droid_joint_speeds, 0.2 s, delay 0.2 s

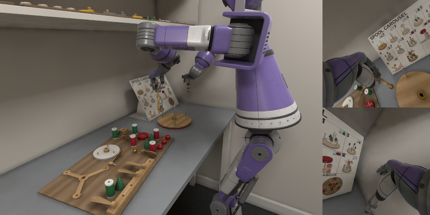R joints -63 132 30 108 25 -79 140, 490 -400 173, 27 -32 -91, 59 -69 42, 96, tips 15 -12 123, 21 106 124, 4 106 125, -13 107 122. L joints 108 22 -110 107 52 -74 99, 484 5 234, 0 0 -100, -100 -5 0, 3, tips 16 -36 124, 24 -54 125, 6 -54 125, -10 -42 56. Torso joints 521. Base. Camera -135 899 501, 53 -78 -33, -84 -54 -4

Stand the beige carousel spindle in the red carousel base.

[-0.02, 0.01, 0.00, -0.02, 0.00, 0.01, 0.00, 0.00, 0.000, 0.000, 0.000, 0.000, 0.000, 0.000, 0.000, 0.000, 0.000, 0.000, 0.000, 0.000, -0.20, -0.55, 0.01, -0.16, -0.09, -0.24, 0.32, 1.00, 0.000, 0.000, 0.000, 0.000, 0.000, 0.000, 0.000, 0.000, 0.000, 0.000, 0.000, 0.000, 0.003, 0.000, 0.000, 0.00]
